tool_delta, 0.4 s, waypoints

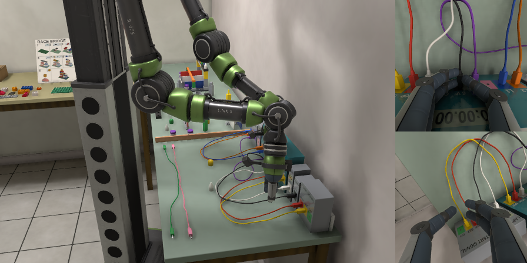R 201 605 823, 4 97 24, 18 -24 95, 15, tips 0 -17 146, 12 15 147, -12 16 146. L 250 669 1115, -4 100 5, -6 -5 100, 4, tips 0 9 144, 12 -12 147, -12 -12 147. Base. Camera 1508, -1 44 90, 100 2 0

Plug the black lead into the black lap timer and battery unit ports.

R498500501500500500501t500500500i500501500m500500500 L503499500500501498496t500487494i500515494m500514494 B501500501
